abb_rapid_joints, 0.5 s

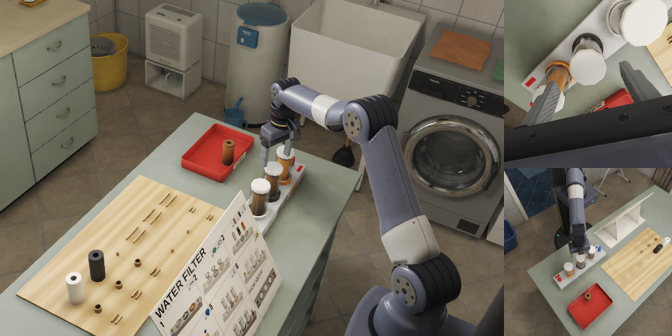R joints 36 55 51 0 74 169, 545 -349 188, 0 0 -100, 42 91 0, 80. Torso joints 592. Base. Camera 155 884 1198, 27 -72 -64, -90 -43 10
MoveAbsJ [35.7,54.8,50.9,-0.1,74.1,169.0], vmax, fine, tool0;
g_MoveTo 80.0;
Set_torso [591.7];
Set_base [0.0,0.0,0.0];

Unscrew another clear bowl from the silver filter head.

MoveAbsJ [35.8,58.4,52.9,0.0,68.5,168.9], vmax, fine, tool0;
